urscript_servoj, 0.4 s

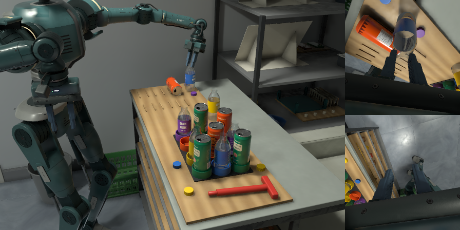R joints 131 86 -118 111 -83 101 -96, 361 -428 332, 0 0 -100, -85 -53 0, 36. L joints 79 65 -97 40 -68 92 -145, 417 585 164, -16 -30 -94, 89 -46 0, 23. Torso joints 465. Base. Camera 888 -1073 763, -29 84 -46, 95 32 -2
servoj([2.2934, 1.4994, -2.0636, 1.9421, -1.4411, 1.7621, -1.6835]) # right
rq_move(171) # right
servoj([1.3861, 1.1320, -1.6996, 0.6908, -1.1861, 1.6073, -2.5268]) # left
rq_move(201) # left
set_torso([0.465])
set_base([0.000, 0.000, 0.0000])

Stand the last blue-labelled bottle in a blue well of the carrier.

servoj([2.2964, 1.4983, -2.0610, 1.9408, -1.4385, 1.7668, -1.6833]) # right
servoj([1.5920, 1.1781, -1.7348, 1.0291, -1.1697, 1.5872, -1.9741]) # left
rq_move(208) # left
set_torso([0.464])
set_base([0.000, 0.000, 0.0004])
